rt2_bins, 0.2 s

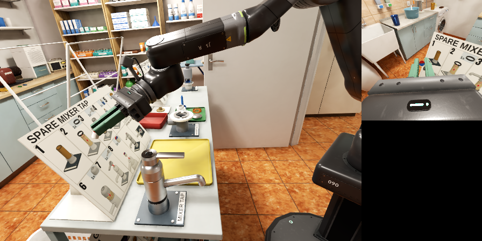R 711 -453 1116, 93 -5 -38, -5 -100 3, 14. Camera 793 -28 1308, -55 -71 -45, -77 64 -8

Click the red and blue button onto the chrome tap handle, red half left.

0 128 144 125 122 139 155 255
